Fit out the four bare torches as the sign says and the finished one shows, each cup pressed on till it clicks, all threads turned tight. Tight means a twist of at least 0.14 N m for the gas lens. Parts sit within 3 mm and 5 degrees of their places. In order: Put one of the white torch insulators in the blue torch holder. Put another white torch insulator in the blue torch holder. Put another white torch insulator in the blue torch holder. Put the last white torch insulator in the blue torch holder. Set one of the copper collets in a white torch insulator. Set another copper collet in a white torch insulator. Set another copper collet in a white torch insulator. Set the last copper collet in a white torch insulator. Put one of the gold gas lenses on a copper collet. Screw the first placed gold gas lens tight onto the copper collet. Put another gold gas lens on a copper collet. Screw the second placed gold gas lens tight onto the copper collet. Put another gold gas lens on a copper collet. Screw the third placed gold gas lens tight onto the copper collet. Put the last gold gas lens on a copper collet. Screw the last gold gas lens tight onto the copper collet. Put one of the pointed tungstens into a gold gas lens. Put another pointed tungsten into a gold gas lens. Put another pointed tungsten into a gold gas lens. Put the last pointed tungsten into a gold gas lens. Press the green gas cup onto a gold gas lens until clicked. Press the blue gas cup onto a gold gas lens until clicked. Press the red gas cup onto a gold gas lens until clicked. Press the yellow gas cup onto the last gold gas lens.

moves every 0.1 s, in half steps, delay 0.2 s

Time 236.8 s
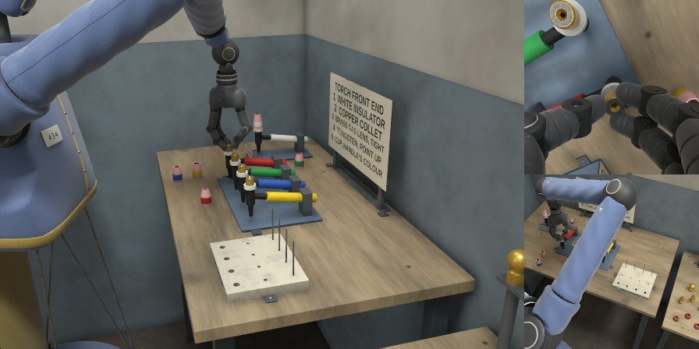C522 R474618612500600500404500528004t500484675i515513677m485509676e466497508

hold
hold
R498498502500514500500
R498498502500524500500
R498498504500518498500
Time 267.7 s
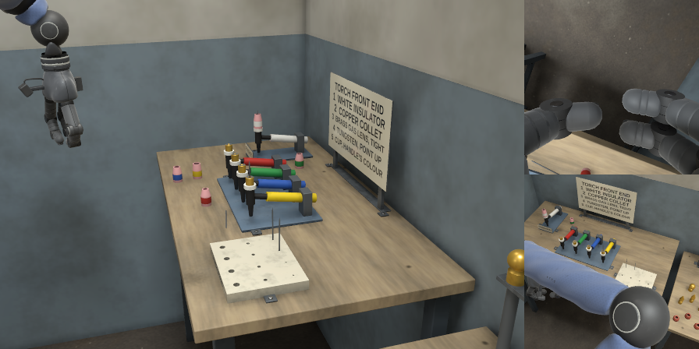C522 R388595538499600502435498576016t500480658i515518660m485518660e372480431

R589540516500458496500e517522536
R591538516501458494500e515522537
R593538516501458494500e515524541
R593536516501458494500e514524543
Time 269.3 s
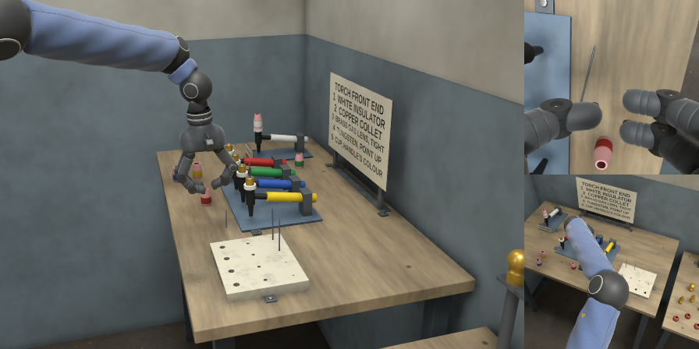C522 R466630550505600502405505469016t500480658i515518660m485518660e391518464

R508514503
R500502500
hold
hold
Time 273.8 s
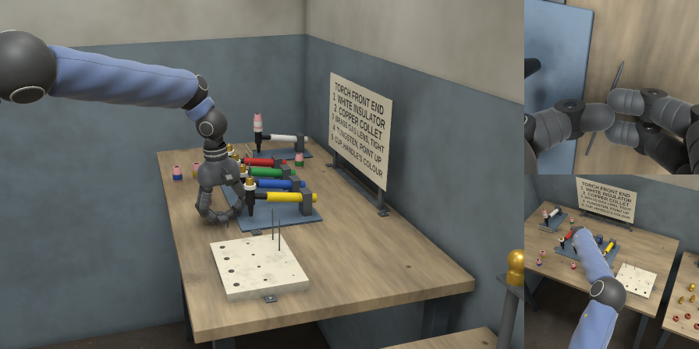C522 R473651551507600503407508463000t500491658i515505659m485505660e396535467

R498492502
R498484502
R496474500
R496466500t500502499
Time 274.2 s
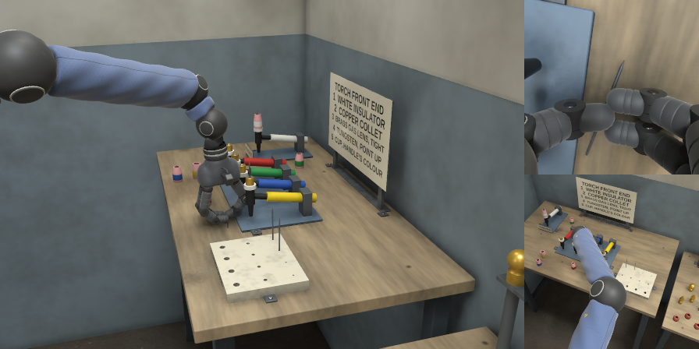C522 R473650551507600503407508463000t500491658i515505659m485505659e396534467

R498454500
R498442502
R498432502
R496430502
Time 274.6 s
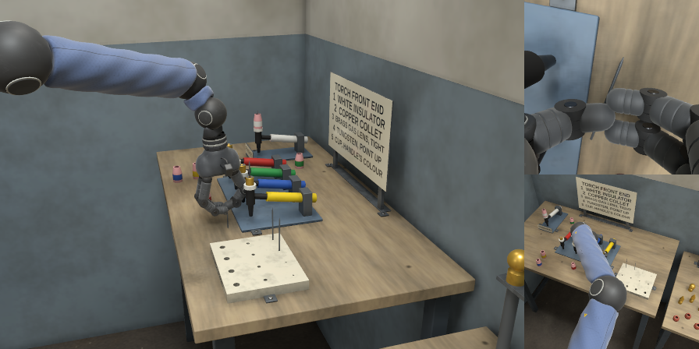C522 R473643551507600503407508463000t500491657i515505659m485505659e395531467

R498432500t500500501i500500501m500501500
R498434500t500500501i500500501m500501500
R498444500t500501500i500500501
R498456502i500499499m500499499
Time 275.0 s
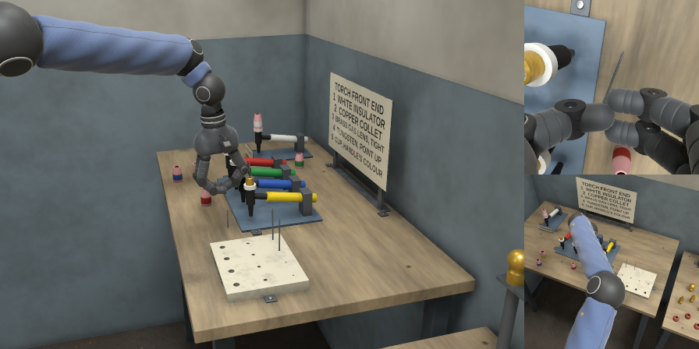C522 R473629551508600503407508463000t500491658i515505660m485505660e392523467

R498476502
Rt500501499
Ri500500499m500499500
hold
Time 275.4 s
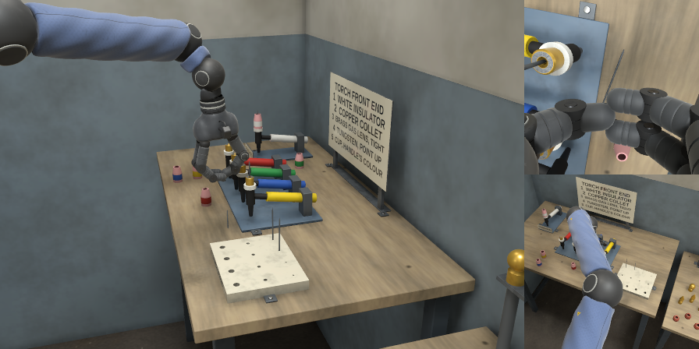C522 R473621551507600503407508463000t500491658i515505660m485506659e390519468

hold
hold
R496496500i500499500
hold
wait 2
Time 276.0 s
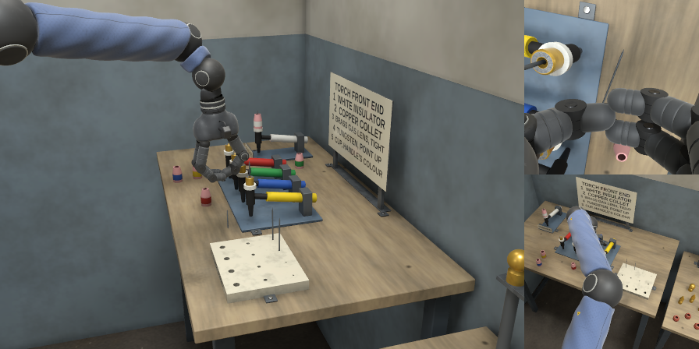C522 R473621551507600503407508463000t500491658i515506659m485506660e390519468

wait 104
R493496511502524500500
R490494523506550503500
R489500529506562504500
R489508529506564504500
R489512531506564504500e501530532
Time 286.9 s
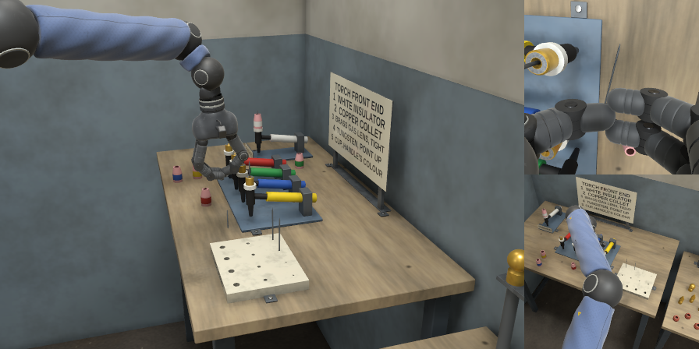C522 R472621554507600504401507486000t500491658i515506659m485506660e391522470

R490514527505566506500e497524532
R490516527505566506500e498526528
R492520523506566504500e502528524
R492522521505566506500e502530520
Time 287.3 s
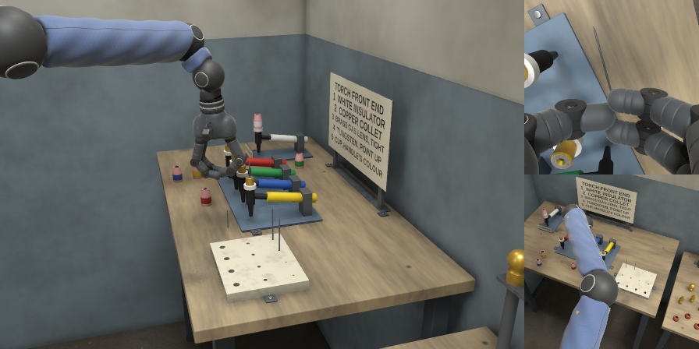C522 R471623559505600505404503528000t500491658i515506659m485506660e391526473

R492522519505566506500e504532520
R492526517505564506500e504532518
R493526515505564506500
R493528511503566508500e505538512
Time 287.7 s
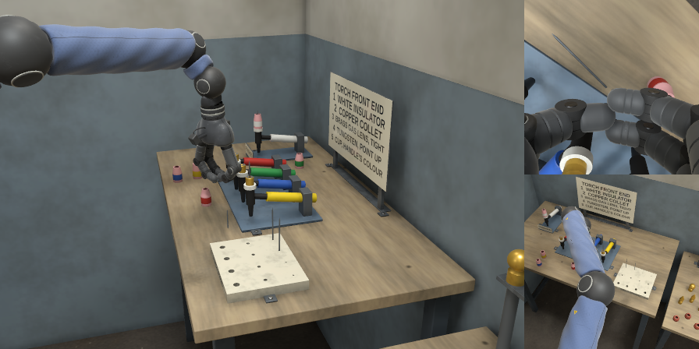C522 R470629564503600507429497570000t500491658i515506659m485506660e392530476

R495528510503566508500e505534514
R495528510503566508500e505536510
R496530506503562508500e505532506
R496530504503544506500e505528506
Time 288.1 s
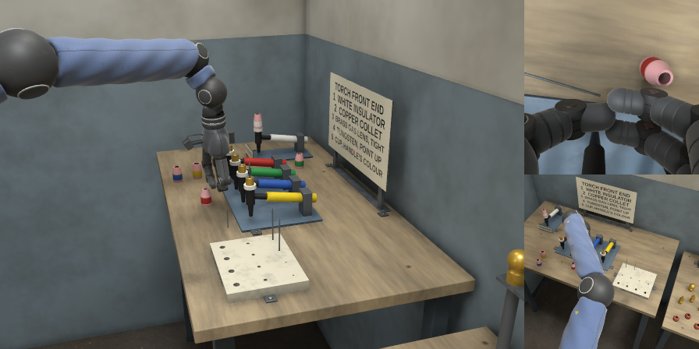C522 R469636567501600510476491597000t500491658i515506659m485506660e393537477

R498524502502524502500
R498514502
R496504502500502500500
hold
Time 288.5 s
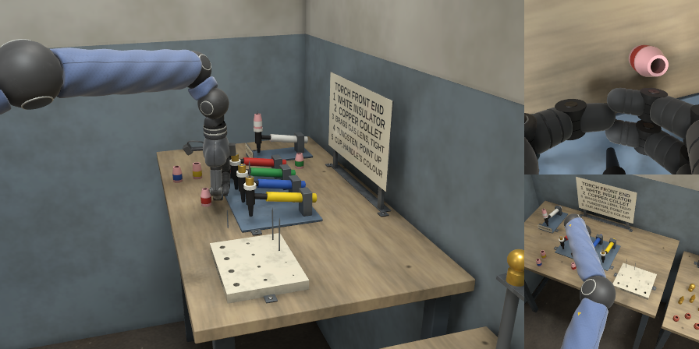C522 R469642567500599511504489599000t500491658i515506659m485506660e395541476

hold
hold
R498498500
hold
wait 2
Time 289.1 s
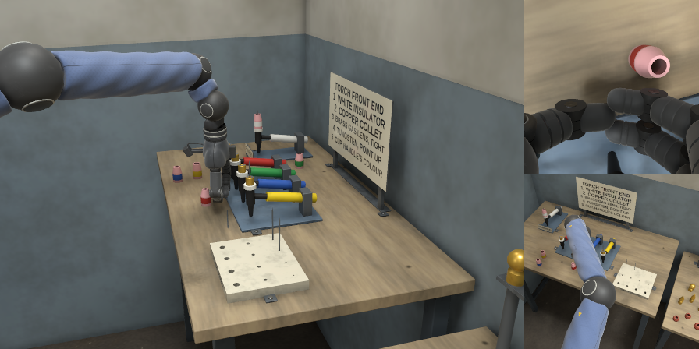C522 R469642567500599511505489599000t500491658i515506659m485506660e395541476

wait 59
R498506500
R498516500
R498524500
R500524502
R498520502
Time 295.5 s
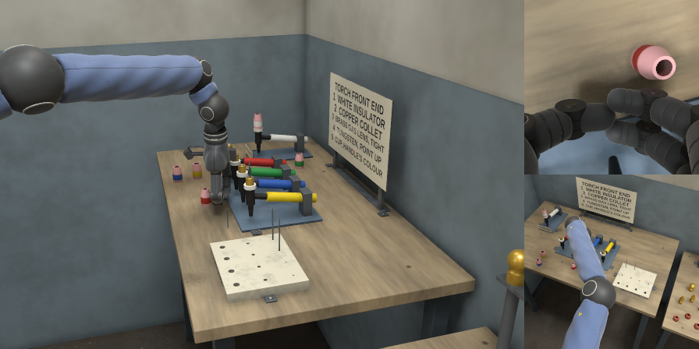C522 R469645567500599511504489599000t500491658i515506659m485506660e395542476

R496518502
R496510500
hold
R498496500500500498500
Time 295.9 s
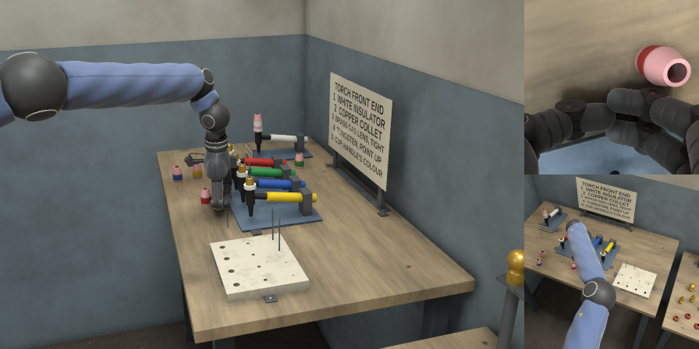C522 R469650568500599511504489599000t500491658i515506659m485506660e396546477

hold
hold
hold
hold
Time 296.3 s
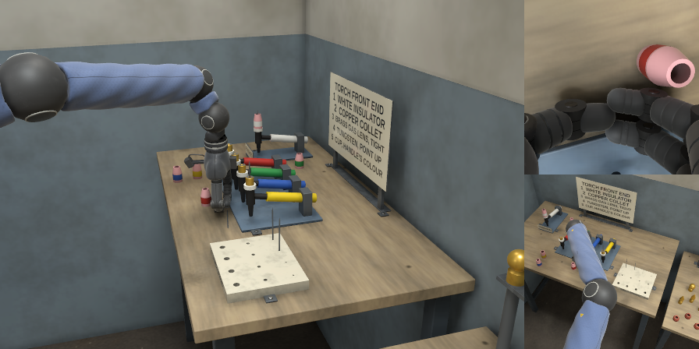C522 R469650567501599511504489599000t500491658i515506659m485506660e396545476

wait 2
R498500502
R498502502
R496502500
R496502500
R498502500
R498502502
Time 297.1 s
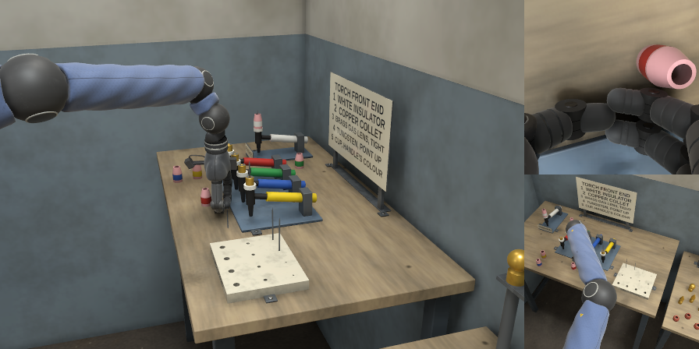C522 R469651568501599511504489599000t500491658i515506659m485506660e396546476

R498496500
hold
hold
R496498502
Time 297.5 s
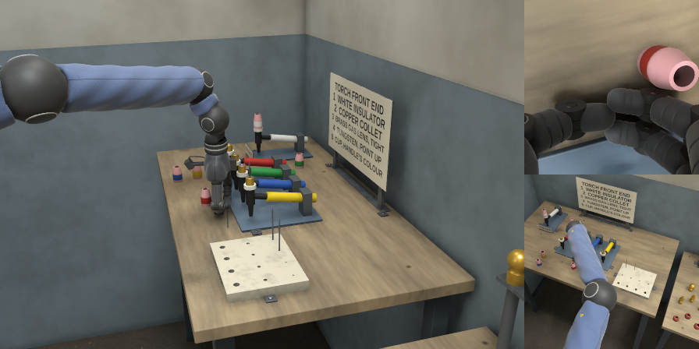C522 R469651567501599511504489599000t500491658i515506659m485505660e396546476

hold
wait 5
R499498494
R499498484
R500500476
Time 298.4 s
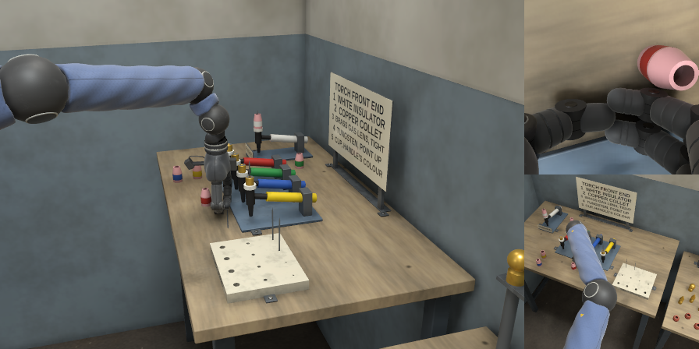C522 R469651567501599511504489599000t500491658i515506659m485505660e396546475

R500500474
R500500474
R500500476
R500500474
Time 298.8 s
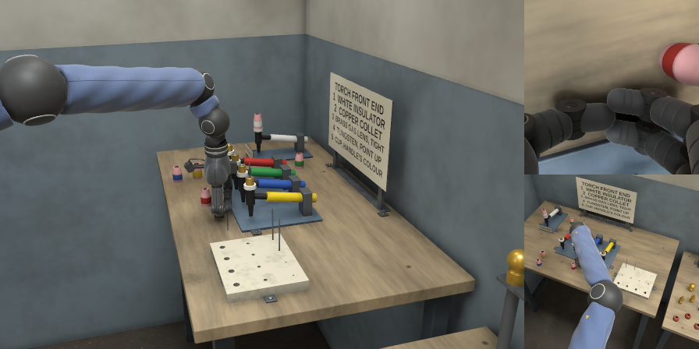C522 R470651562501599511504489599000t500492658i515506659m485505660e397546471

R500500474t500501500i500499499m500499499
R498498476
R500498474
R500500476i500499500
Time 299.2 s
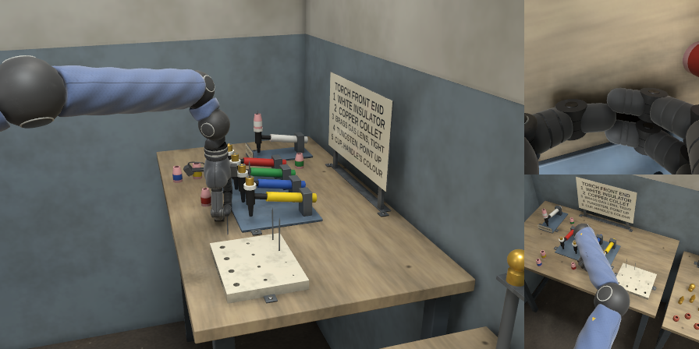C522 R470651557501599511504489599000t500492657i515505659m485505660e399545465

R500500476
R500500474
R500498476
R499498484
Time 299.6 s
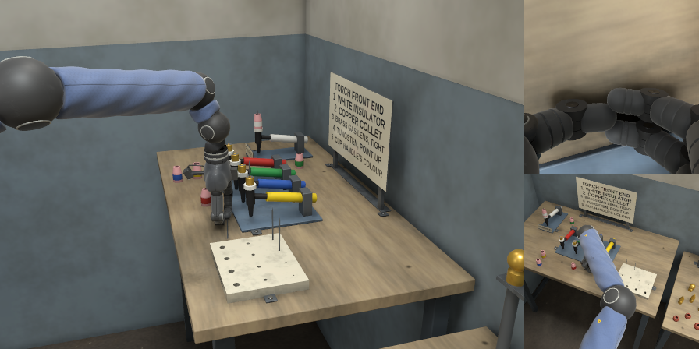C522 R471652552501599511504489599000t500492657i515506659m485505659e400544460

hold
hold
hold
hold
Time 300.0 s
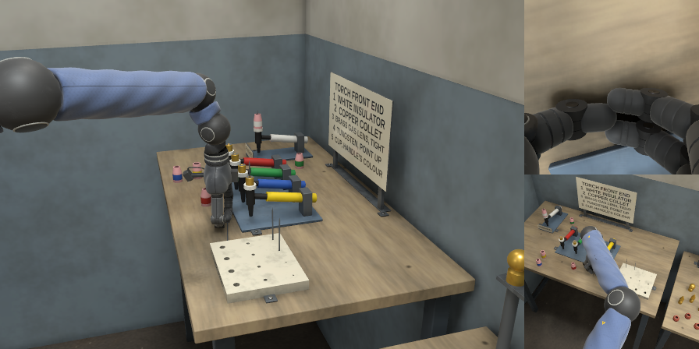C522 R471651549501599511504489599000t500492657i515506659m485505659e401544456

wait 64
R498496504
R497492508
R496480506
R498466502500498500500t500499500i500499500m500499500
R501460494500490500500t500497500i500503500m500503500
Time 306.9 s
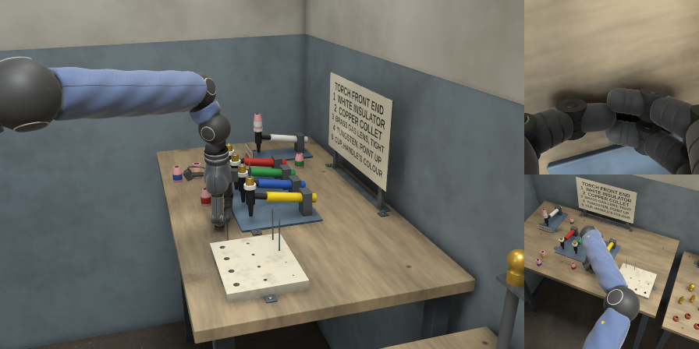C522 R471651550500599511504489599000t500492658i515506660m485505659e400543457

R501464490498478498500t500492501i500508501m500508501
R503474484496458496500t500490501i500512500m500512500
R504480480495442494500
R506482478495434494500t500495500e488470517
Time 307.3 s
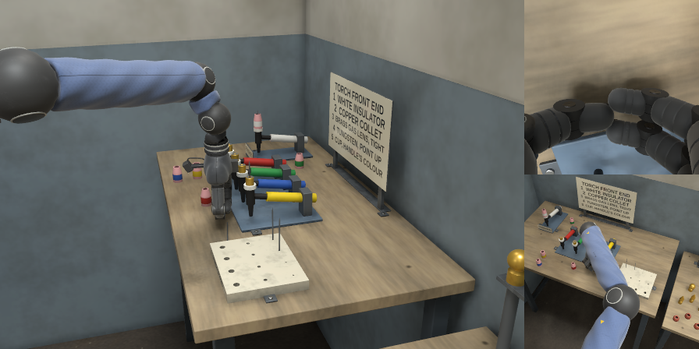C522 R471644548500599511492489599000t500487658i515510660m485510660e399538457

R504484476494432496500e487468517
R504486476494432496500e488474517
R506486478496432496500e489474515
R506486476496432496500e493484513
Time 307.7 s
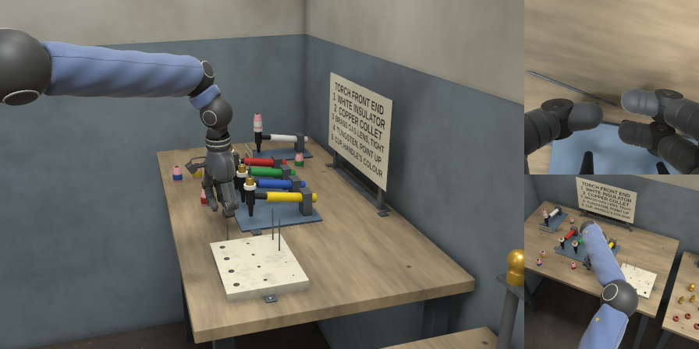C522 R473641543500600507452494587014t500481659i515517660m485517660e397532458

R506486474494432496500e495494508
R506488474494432497500e499506508
R506486476494432497500e499502510
R504490476496432500500e499504510
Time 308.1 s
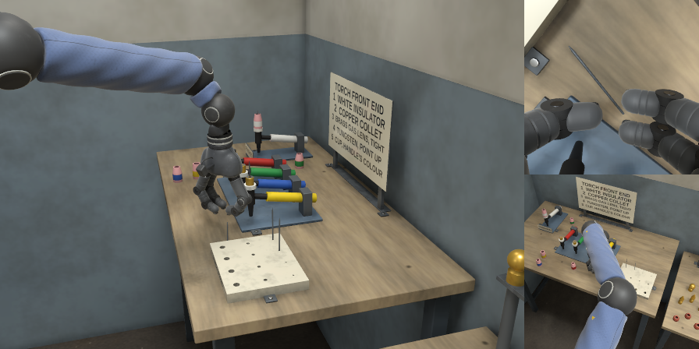C522 R474639538500600504415498553015t500480658i515518660m485518660e395526458

R504490476496434500500e499504508
R506496476496450500500e499506506
R504498478496468500500
R501500486498484500500
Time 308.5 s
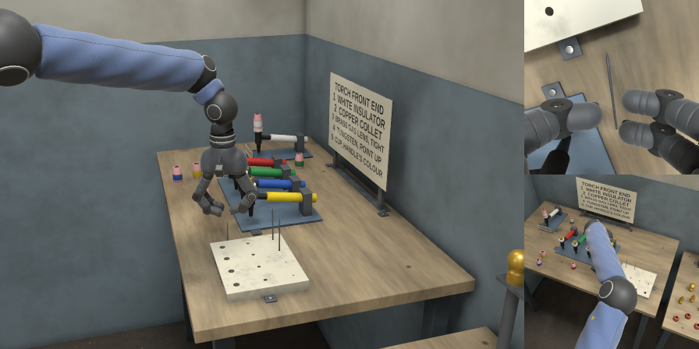C522 R476637533500600501400500505015t500480658i515518660m485518660e395525458

hold
hold
hold
R496510502500502500500
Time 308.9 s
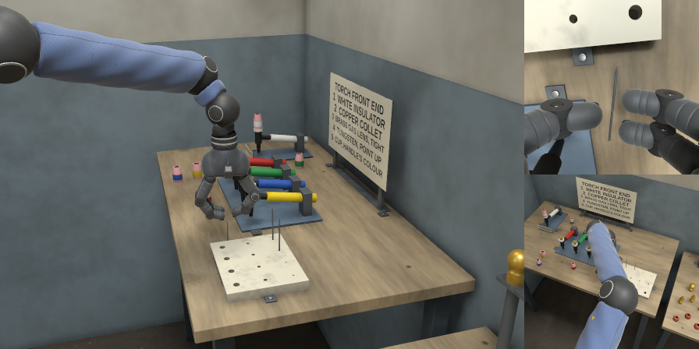C522 R477637529500600500401500490015t500480658i515518660m485518660e395524457

R494524499
R492538497500502500500e514540495
R492542497500504498500e521552494
R494538499
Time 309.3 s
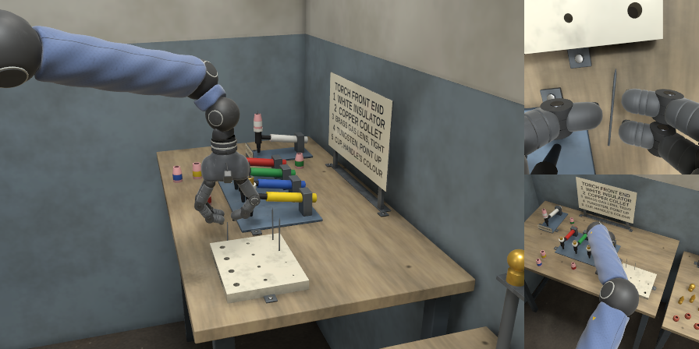C522 R477642529500600500400500491015t500480658i515518660m485518660e396528456

R496528500
R498518500
R496514502
R498508502
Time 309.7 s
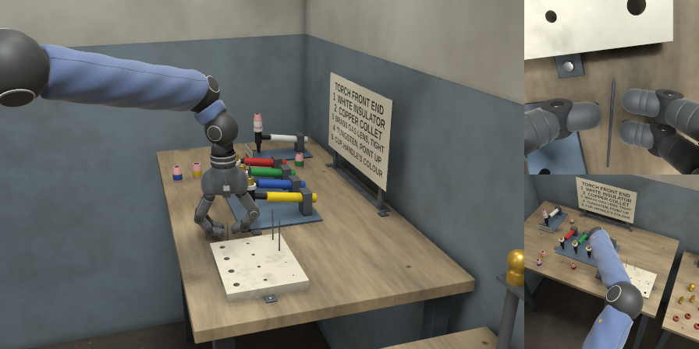C522 R476649529500600500400500493015t500480658i515518660m485518660e398532454

hold
hold
R496496500
hold
